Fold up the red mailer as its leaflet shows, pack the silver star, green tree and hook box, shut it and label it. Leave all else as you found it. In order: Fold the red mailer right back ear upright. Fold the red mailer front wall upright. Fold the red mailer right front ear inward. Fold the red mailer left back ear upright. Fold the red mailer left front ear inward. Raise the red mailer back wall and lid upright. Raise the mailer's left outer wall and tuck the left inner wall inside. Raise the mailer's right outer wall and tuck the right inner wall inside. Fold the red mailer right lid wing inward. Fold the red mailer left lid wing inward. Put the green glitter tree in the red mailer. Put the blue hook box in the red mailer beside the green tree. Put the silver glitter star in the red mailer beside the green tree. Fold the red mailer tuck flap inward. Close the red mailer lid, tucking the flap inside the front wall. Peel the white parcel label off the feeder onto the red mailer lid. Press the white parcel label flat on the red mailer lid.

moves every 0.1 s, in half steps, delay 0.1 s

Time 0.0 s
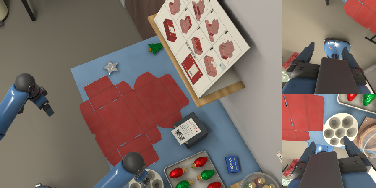C564 R477839320500600500574500432094e418789267 L373829394500600500574500432094e326794334

hold
B501500500
B504501500
R500500500 L500500500 B508501499
B513502499
B516503499
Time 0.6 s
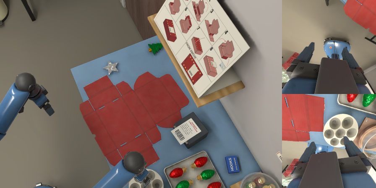C564 R478839322500600500574500432094e420789269 L374828396500600500574500432094e328794337

B520503498
B523503498
B526504498
B528505498
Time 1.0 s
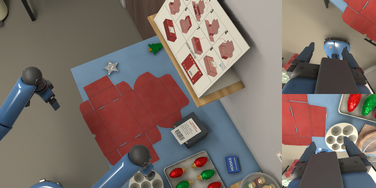C564 R484839329500600500573500432094e426789277 L380829404500600500573500432094e334794345

B530505497
B532505497
B534505497
B535506497
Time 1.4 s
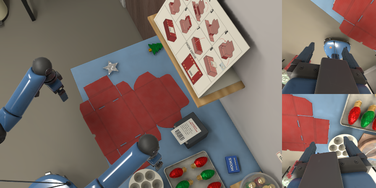C564 R492839340500600500573500431094e434788288 L389829415500600500573500431094e343794357

B535506497
B535505497
B535505497
B534505497
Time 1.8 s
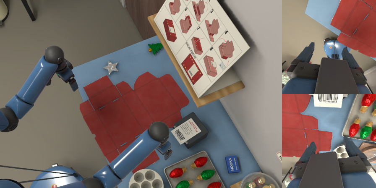C564 R502839352500600500572500431094e443788301 L399829428500600500572500431094e352794370

B533505498
B531505498
B529505498
B526504497
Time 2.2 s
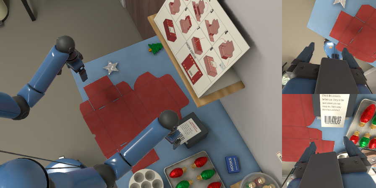C564 R511840363500600500571500430094e451788312 L409829440500600500571500430094e361794382

B523504498
B519503498
B516502499
B512502499
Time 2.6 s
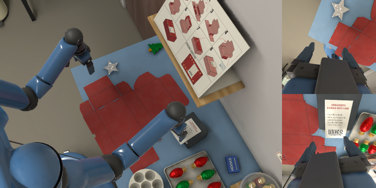C564 R517840370500600500571500430094e457788319 L416829448500600500571500430094e367794390

B509502499
hold
hold
hold
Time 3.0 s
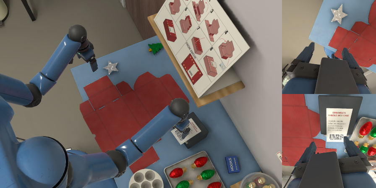C564 R519840372500600500571500429094e458788321 L418829450500600500571500429094e368794392

hold
hold
hold
hold
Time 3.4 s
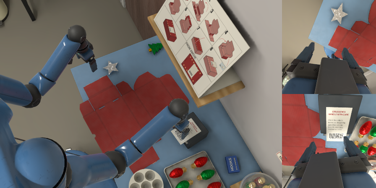C564 R519839372500600500571500429094e458788321 L417829450500600500571500429094e368794392

R462510486503510500460 L521514479499522492476
R427520471505520497460 L541528456499544483500
R421536469508522497460 L544530446499550480500
R430554477510522498460 L544528446497550479500
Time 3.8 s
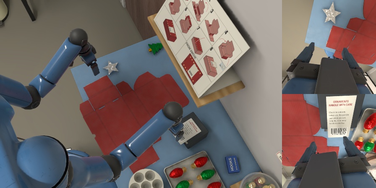C564 R507844368502600504562502422070e447794312 L425834443510600498550493413094e366795387

R441570489511520499470 L549532447497550479500
R454574498513518500500 L550534451497548479500
R475554502510512501500 L550534451497548479500
R492528501 L547532448497550479500
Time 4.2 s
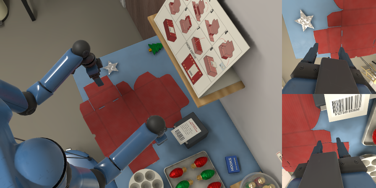C564 R497858366503599511552508415040e437797304 L434840432521597491517487402070e364796383

R500510500 L544530446499550480500
L544530446499550480500
L543530447497550479500
L545530449497550479500
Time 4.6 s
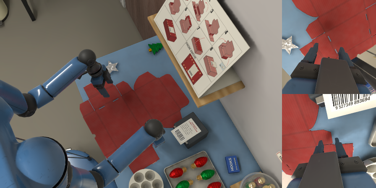C564 R497860366503599512551509415040e437797304 L444847420530593479476486404070e365796382

L545530449496550480500
L544530446496550480500
L543528447499548480500
L541530446499548480500
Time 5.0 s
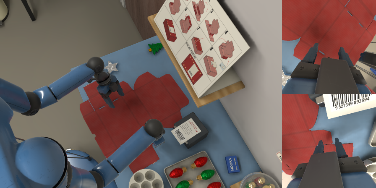C564 R497860366503599512551509415040e437797304 L454854408532587464439490421070e371795384

L541530446497550479500
L538528451499546480500
L522524471499528489500
L508520491
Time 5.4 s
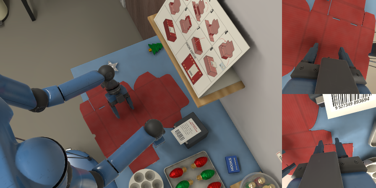C564 R497860366503599512551509415040e437797304 L463861397530582452415499447070e379792387

L500518500
L499516502
hold
hold
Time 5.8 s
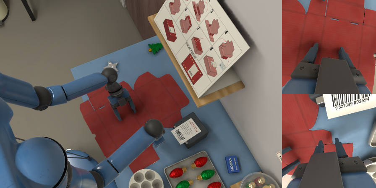C564 R497860366503599512551509415040e437797304 L463864397530582451414500448070e380791388

L497512500
hold
hold
hold
R503518508 L497518500
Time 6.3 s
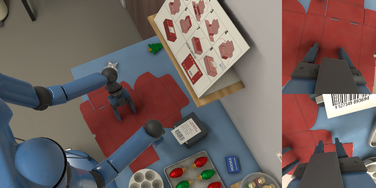C564 R497860366503599512551509415040e437797304 L463864397530582451414500448070e380791388

R507534517 L497524500
R505532515500498500500 L497526500502500501500
R503524508
R498512511
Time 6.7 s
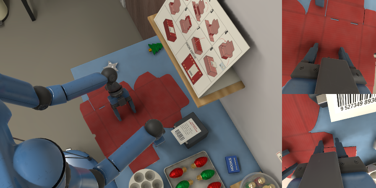C564 R497865368503599512552509415040e439796306 L463864397530581450414500448070e381791388

R494506519
R494500519
R497492513505500504500
R498484511510500506500
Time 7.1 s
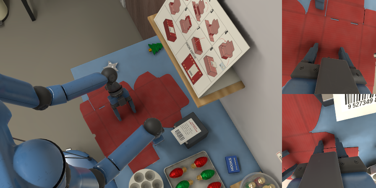C564 R496865369503599512552509415041e439796307 L463864397530582451414500448070e381791388

R498478511512500508500
R495470515515500510500
R493464518518500513500
R488460526519500514500
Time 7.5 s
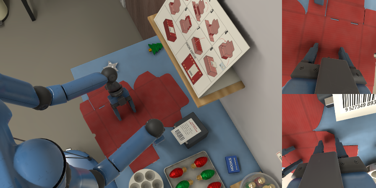C564 R496859371498598520551518416041e438796305 L463864397530582451414500448070e381791388

R481456537521500513500
R474462546522502514500
R470472553525500517500
R469488558528500519500
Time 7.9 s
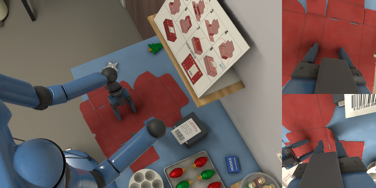C564 R492848377490593534549535420040e438796305 L463864397530582451414500448070e381791389

R467502559530500521500
R470522556528500519500
R474538549525500517500
R483540544518500510500
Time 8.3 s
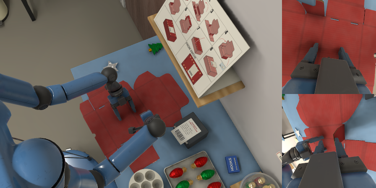C564 R484849389478582552543556429040e439796305 L463864397530582451414500448070e381791388

R490540536
R492542528
R494534516500500497500
R494492492493490483500
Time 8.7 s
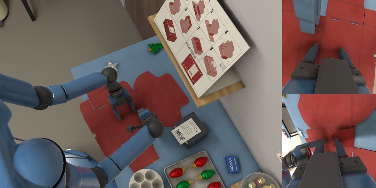C564 R481857396476579557542561433040e440796308 L463864397530582451414500448070e381791388

R491450471486480467530
R483448462483472464500
R470470461483466467500
R462494464484460473500
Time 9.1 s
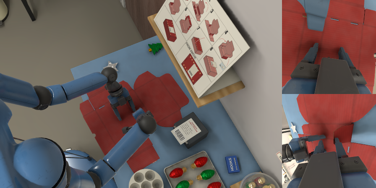C564 R477849389487588545565542437047e433797301 L463864397530582451414500448070e381791389

R456512465484456476500
R455516464486456477500
R453514462484456478500
R454514465484456478500
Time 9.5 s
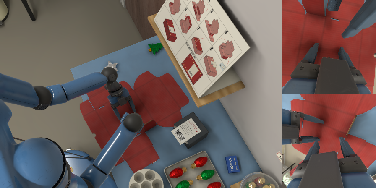C564 R467850380492595531589521459070e427798295 L463864397530582451414500448070e381791388

R454516465486456477500
R455516466486456477500
R457514468486456480500
R454516474486456483500
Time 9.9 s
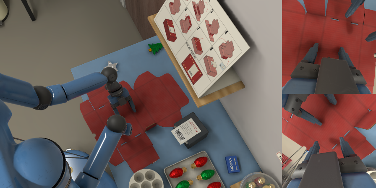C564 R456853372502598519600500491070e424797287 L463864397530582451414500448070e381791388

R450518481485456487500
R447520491485454493500
R443522498484452497500
R441524504484450500500
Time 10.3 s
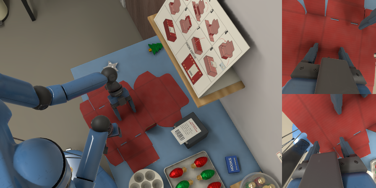C564 R443857368506599509596492527070e426797285 L463864397530582451414500448070e381791388

R445522508486454501500
R468514507492472503500
R493506502497492503500
hold
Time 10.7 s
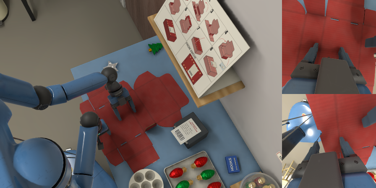C564 R433861369504600502585495552070e427797288 L463864397530582451414500448070e381791388

hold
hold
hold
R506502505
hold
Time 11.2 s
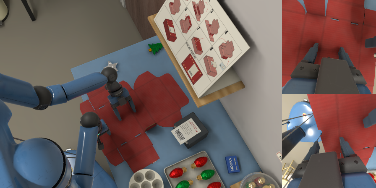C564 R434861369504600503585495552070e427797288 L463864397530582451414500448070e381791388

R505502504
hold
hold
R503516505
R503530505
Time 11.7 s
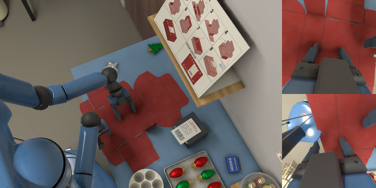C564 R434861370504600503585495552070e427797289 L463864397530582451414500448070e381791388

R505528504
R506522505
R516512512
R527504515
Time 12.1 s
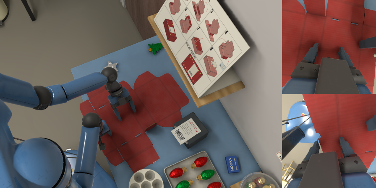C564 R435866370504600503585495552070e427798290 L463864397530582451414500448070e381791389

R522498514501498498500
R515492513504500495500
R512482510506500490500
R509474511509500487500
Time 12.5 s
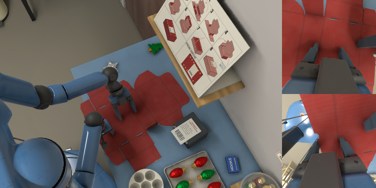C564 R437865371506600503585493553071e427798290 L464864398530582451414500448069e381791389

R511466512513502482500 L489526491
R517460514516502479500
R526452519517502478500
R535448527517502478500
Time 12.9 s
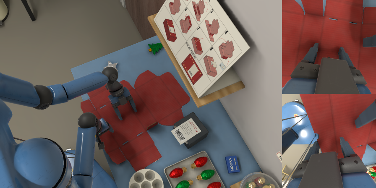C564 R438858372518598511583479552071e427797286 L464864398530582451414501448069e382791389

R545452534517500475500
R552462537518500473500
R558474537519502472500
R558484537519502469500
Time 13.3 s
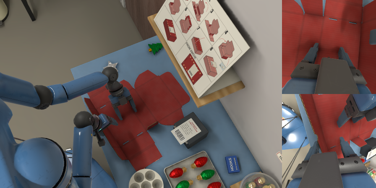C564 R447848378535591522577459548070e428797286 L464864398530582451414501448069e381791389

R553502533518500470500
R549522529515500476500
R540538524509500487500
R530546518
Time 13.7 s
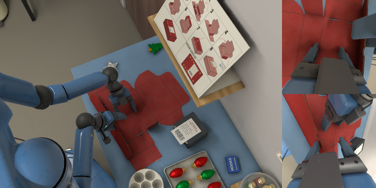C564 R458850385551580532568440542070e427797287 L464864398530582451414501448069e381791389

R516532509
R509520502
R507518501500502497500
hold
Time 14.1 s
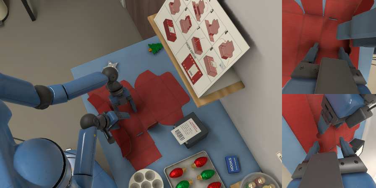C564 R460853386552579533567439542069e427797288 L464864398530582451414501448069e382790389

hold
hold
hold
hold
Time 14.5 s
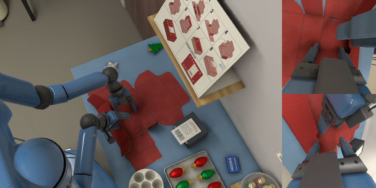C564 R460853386552579532567439541069e427797288 L464864398530582451414501448069e382791389

hold
hold
R504512501500500500500
hold
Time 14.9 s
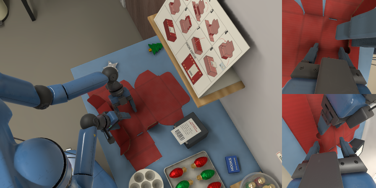C564 R460853386552579532567439541069e427797288 L464864398530582451414501448069e382791389

hold
hold
hold
hold
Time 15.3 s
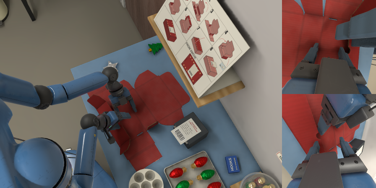C564 R460853386552579532567439541069e427797288 L464864398530582451414501448069e382791389

R487492475490504518511
R468476448481506537500
R468482433483512541500
R478500425484520539500
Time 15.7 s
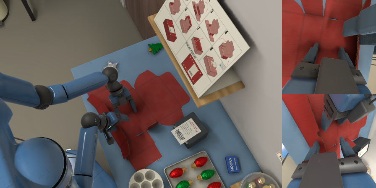C564 R456850379538589524578455543070e426797285 L464864398530581451414500448069e381791389

R487514420487528536500
R496522419490532536500
R509524423495536533500
R522524426498540527500
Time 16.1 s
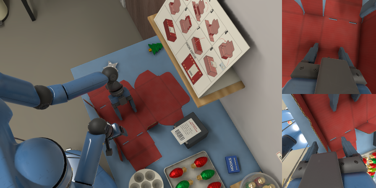C564 R454853362515598511595482526081e422796278 L464864398530582451414500448069e381791389

R530524428500542524500
R533526431503542524500
R534526437503540521500
R534524445501536520500
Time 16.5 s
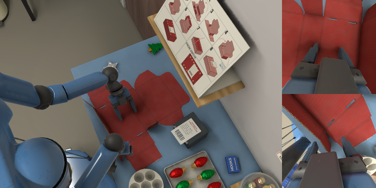C564 R461859344497599511600504491081e412794276 L464864398530582451414500448069e381791389

R538524475500524513500
R543522505499512504500
R548514523
R550504530498504499500
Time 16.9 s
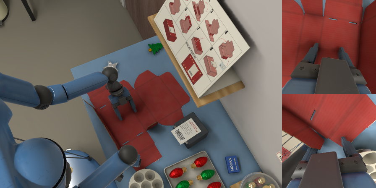C564 R468863341492599512597510479081e414796284 L464864398530582451414500448069e381791389

R542498534491520498500
R528494535485538495500
R511490539485544495500
R499488541487544494500
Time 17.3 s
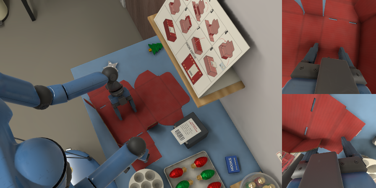C564 R476863349497600506591505460081e422797290 L464864398530582451414500448069e381791389

R489490546491544495500
R482496551496542499500
R474504546497540500500
R467508538500540500500
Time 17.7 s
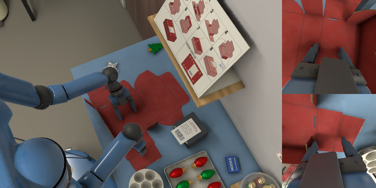C564 R473861359500600500574500432080e427798294 L464864398530582451414500448069e381791389

R458510521502536501500
R452510506502528501500
R453508496502516501500
R466504497500506500514 L491522495
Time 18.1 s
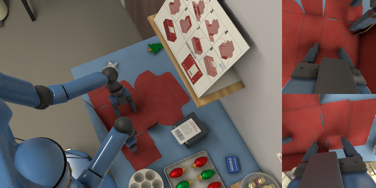C564 R463863362501600500555500417080e425798291 L464864398530582451414500448069e381791389

R508498515504502495500 L496506507502496501500
R549494532508500491500 L503488524502488504470
R567492539508500488500 L506480539501474508500
R564496539508500488500 L500482545501462514500
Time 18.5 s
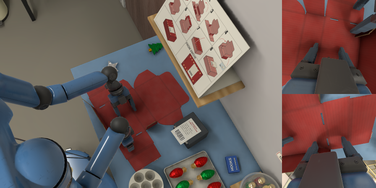C564 R467862366505600504554500416092e427798294 L465862401531583453418499443070e380791389

R548506531508500488500 L492490546503452518500
R534516519506500487500 L489492549501448520500
R518520510505500491500 L488494550501448520500
R506520502 L488496550503448521500
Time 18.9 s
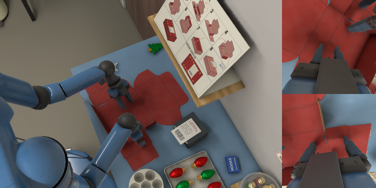C564 R477864373514599509554500416094e429798298 L463859412534587466445489417039e377792389

R502518501 L488498550503446521500
R501522498 L488498550500446521500
R500522497 L488498550500446521500
L491498550501448520500
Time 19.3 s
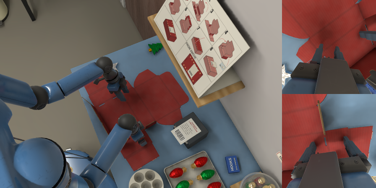C564 R477865373515598510554500416094e429797298 L460858423531593481485485402039e378792390

L491498550501448520500
L488496550502446523500
L487496549502446523500
L488500548501450520500
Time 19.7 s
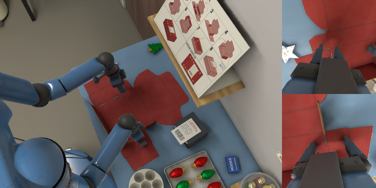C564 R477865373515598510554500416094e429798298 L457857434521598493528487405039e381790393

L491510537500460516500
L495520524501474511500
L497516513500488506500
L502506504
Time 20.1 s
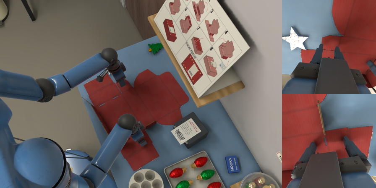C564 R477865373515598510554500416094e429798298 L454860441512599498553492416039e384788396

hold
L504502501500500500500
L503504503
L499520510500502500500
L497534516500504500500
